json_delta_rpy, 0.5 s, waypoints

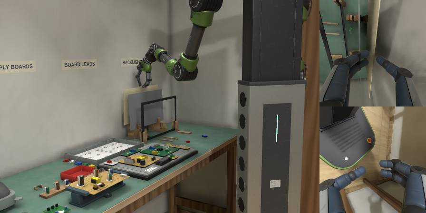R 127 -146 602, 13 66 -74, 39 65 65, 28, tips 0 -23 129, 12 22 131, -12 22 131. L 648 457 1100, 14 15 -98, 67 71 21, 16, tips 0 17 145, 12 -16 147, -12 -16 147. Base. Camera -1396 683 1267, 98 -16 -15, -16 -99 -2

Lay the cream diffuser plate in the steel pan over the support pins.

{"right": {"thumb": {"thumb_x": 0.0, "thumb_y": -0.1, "thumb_z": -0.1}, "index": {"index_x": 0.0, "index_y": -0.1, "index_z": 0.0}, "middle": {"middle_x": 0.0, "middle_y": 0.1, "middle_z": 0.0}}, "left": {"position": {"x": 2.9, "y": 2.9, "z": -18.1}, "rotation": {"roll": 0.1, "pitch": -0.2, "yaw": 0.3}, "index": {"index_x": 0.0, "index_y": 0.0, "index_z": -0.4}, "middle": {"middle_x": 0.0, "middle_y": 0.1, "middle_z": -0.8}}}
